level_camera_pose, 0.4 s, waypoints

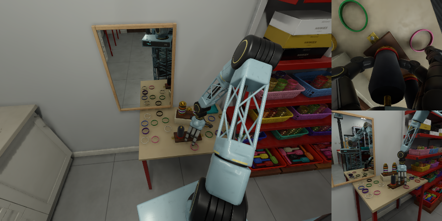R 230 912 665, -1 100 -2, -57 -2 -82, 48, tips 0 -38 160, 30 97 176, 0 34 162, -30 95 176. Base. Camera 956, 0 71 71, 100 0 0
R558728416499600498443498418048t500500500i500500500m500500500r500500500 B500500500

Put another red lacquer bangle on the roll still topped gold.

R558728416499600498443498418055t500495506m500504507r500501500
